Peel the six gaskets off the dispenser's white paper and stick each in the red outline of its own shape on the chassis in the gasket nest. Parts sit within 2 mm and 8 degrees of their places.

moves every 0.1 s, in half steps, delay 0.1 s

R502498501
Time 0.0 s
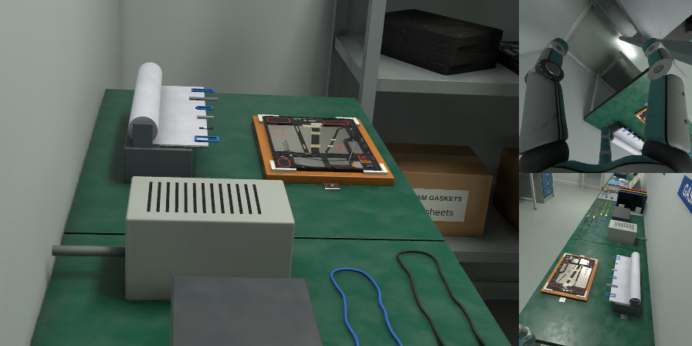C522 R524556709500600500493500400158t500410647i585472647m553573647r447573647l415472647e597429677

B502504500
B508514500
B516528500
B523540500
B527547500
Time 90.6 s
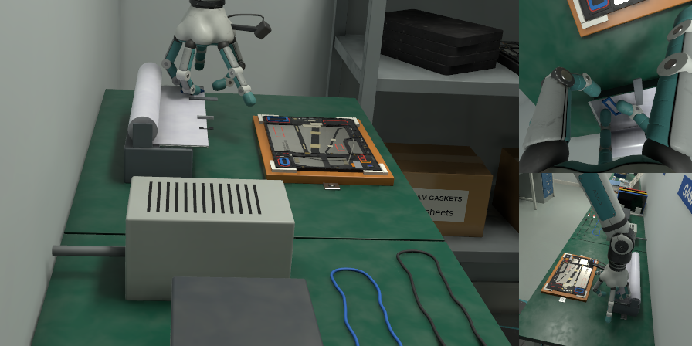C522 R482608613500600500409500458033t500476632i613463629m514520633r486520633l388464629e548467615

Rt500500499i498501502m498498498r501499498l503501503
Rt500501498i494502505m498498497r502498497l506502505
Rt500503499i493502506m497497498
Rt500502499i494502505r502498499l506502505
Ri494502505l506502505
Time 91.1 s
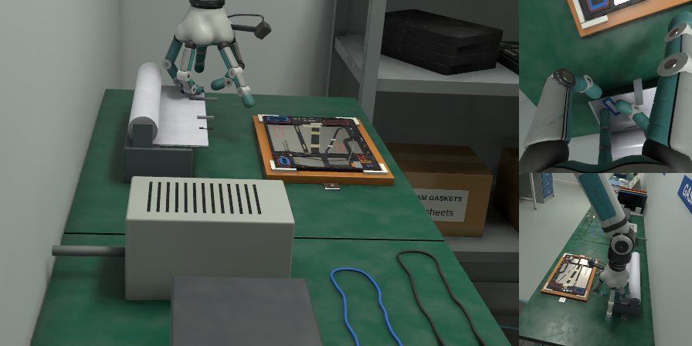C522 R482608612500600500409500458030t500478631i608465633m514518632r486518632l392465633e548467615

Ri494502505l506502505
Ri494502504l506502504
Rl506502504
Ri498501501l505501503
Ri496501502l505502503
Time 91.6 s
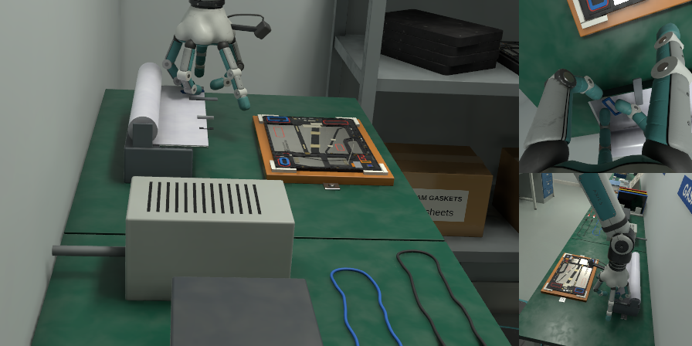C522 R482608612500600500409500458028t500479630i600467640m514517633r486518632l400468640e548467615

Ri495502503l504501502
Rl503501502
Ri496501502l502501501
hold
hold
hold
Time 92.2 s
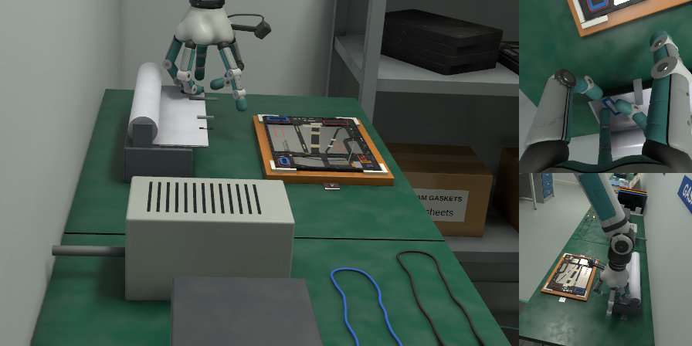C522 R482608612500600500409500458028t500479630i593470643m514517633r486518632l407470643e548467615

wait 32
Ri503499498m498499499l498499498
Ri504499498l496498498
Ri504499498
Ri504499498l496499498
Ri503499498
hold
Rl498499499
Ri502499498l498499499
hold
hold
R501498503i512496491l493497493
R501498504
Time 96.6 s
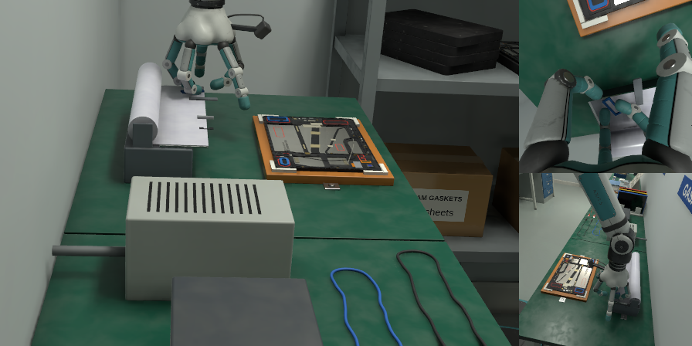C522 R482608612500600500409500458028t500479630i600467638m514517633r486518632l399467639e548467615

R500498506l492497493
Rl493498494
Rl495499496
R501498504i500500499
hold
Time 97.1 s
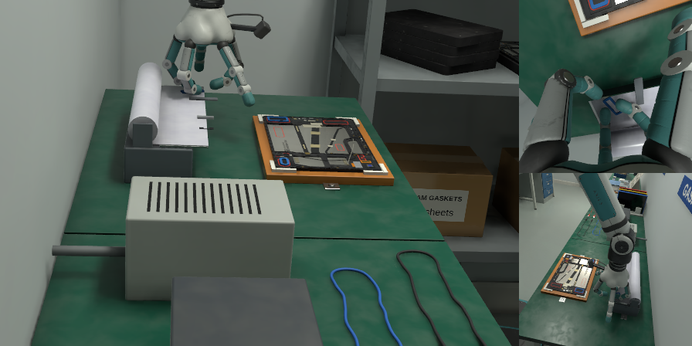C522 R481608613500600500409500458028t500479630i612463630m515517633r487517632l390464631e548467615

hold
hold
R506498502
R510498501
R511498504
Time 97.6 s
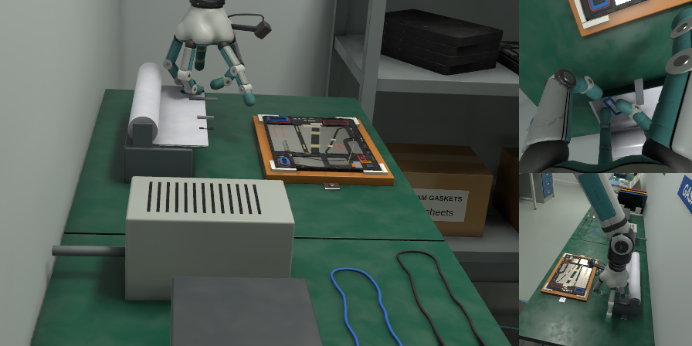C522 R482608613500600500409500458027t500479630i611464630m515518633r487517631l389464630e548467615

R511498506
R511498506
R509498505
hold
hold
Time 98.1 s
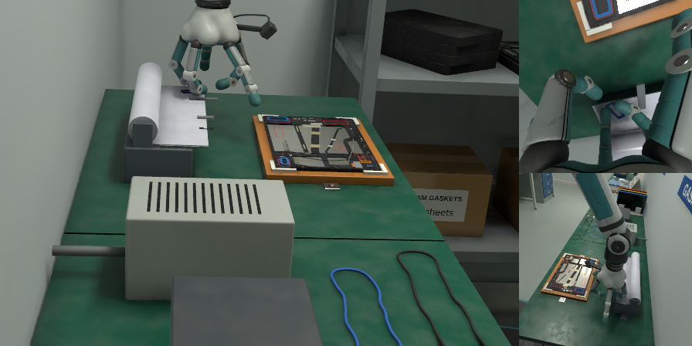C522 R484608614500600500409500458027t500479630i611464630m514517632r488517631l389464630e549466616

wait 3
Rt500501502i502500499m499501500r501499502l498499499
Rt500500501i501500500m498499499r500500501l499500500
Rt500502499i499501502m497498498r501499499l501500502
Rt500502498i495502504m497497498r501499499l506502505
Rt500503499i494502505m496496498r502498499l506502505
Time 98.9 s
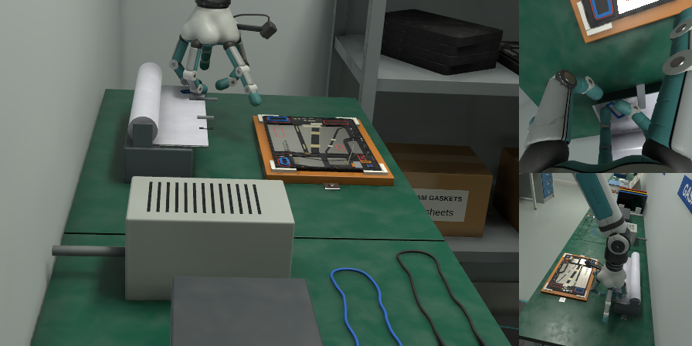C522 R484608614500600500409500458025t500480631i612464630m513517632r488516631l388464630e549466616

Rt500502499i494502505l506502505
Ri494502505l506502505
Rt500498503i504498497m499501501r499501502l494498495
Ri506498495
Ri501499498l498499498
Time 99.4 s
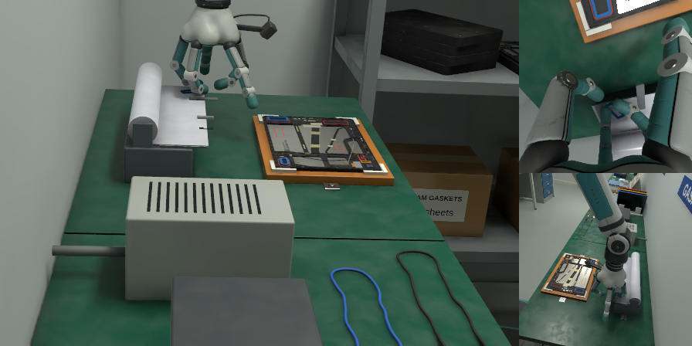C522 R484608613500600500409500458021t500482631i607465634m513515632r490515631l392465634e549466615

R501498503i502500498l498500498
Ri501500498l498500498
Rl498500498
Ri502499498l499499498
Rl499499498
hold
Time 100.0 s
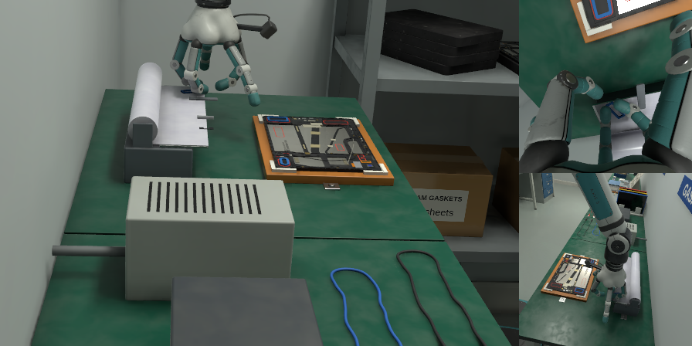C522 R484608614500600500409500458023t500481633i610464630m513516633r489515632l389464630e549466616

hold
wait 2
R501494503l499500500
R501490503
R501488503
R502488501l501500500
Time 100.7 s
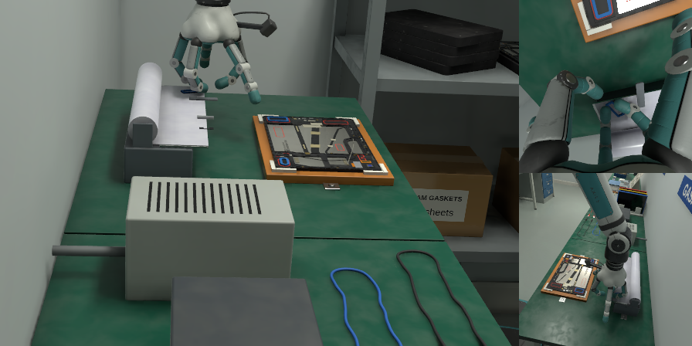C522 R484607614500600500409500458024t500480633i611464629m513516633r489516632l387463629e549465616

R502488501l501500500
R502490501
hold
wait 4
Rt500497499i501500500m501502499r498503500l498500500
Rt500493499m503505499r496506500
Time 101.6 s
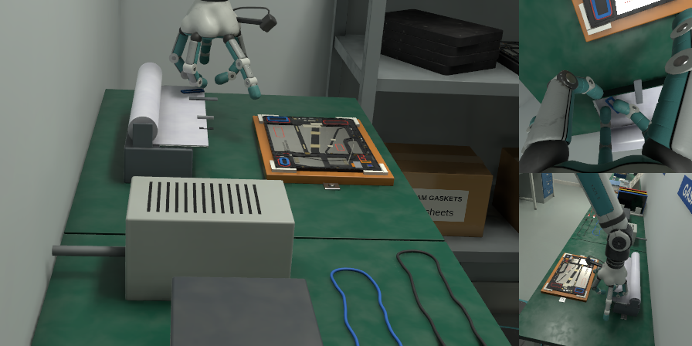C522 R484605613500600500409500458023t500480633i611464629m512516633r489516632l389464630e549463616

Rt500493500m504505500l499500500
hold
hold
hold
R498500499
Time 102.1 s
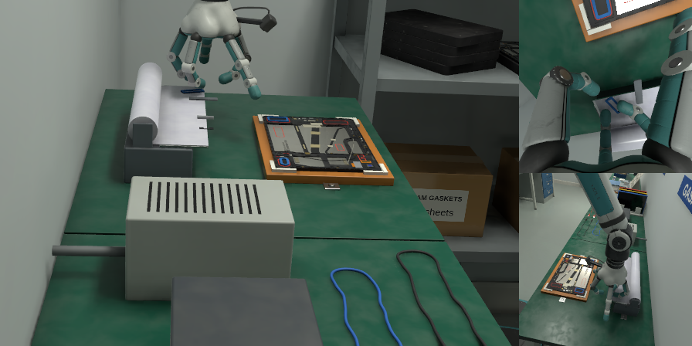C522 R484605613500600500409500458037t500473633i612464629m516521633r485521632l387464629e549463616

R491504497500498500500
R489510496500496500500
R494512500
R497510501
R499506502
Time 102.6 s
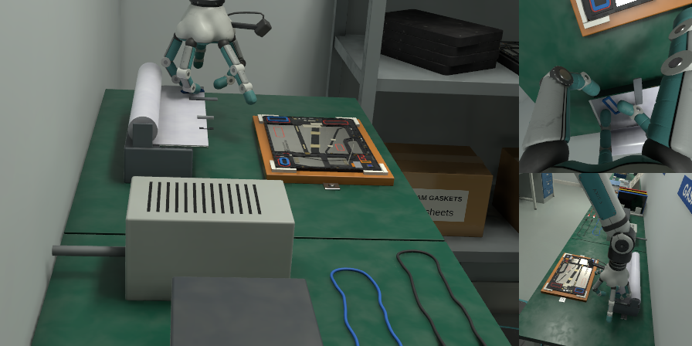C522 R482607613500600500410500456037t500473633i612464629m516521633r485521632l387464629e548467615

R502504501
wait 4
Rr499500501
Rm500501501
hold
hold
Rt500504499m498498500r502497500
Rt500505500m497496500r503496500
Rt500505500
